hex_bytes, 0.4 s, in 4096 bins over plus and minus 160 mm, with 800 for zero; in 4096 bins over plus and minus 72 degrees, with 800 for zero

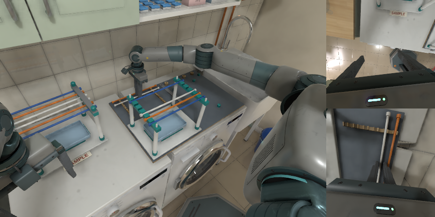R -99 697 827, 0 100 0, -60 0 80, 18. L -253 472 162, 0 100 0, 58 0 82, 128. Base. Camera 736, 5 70 71, 100 -7 0

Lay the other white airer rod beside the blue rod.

81A80083C800800800DC3800800800800800800000800800800
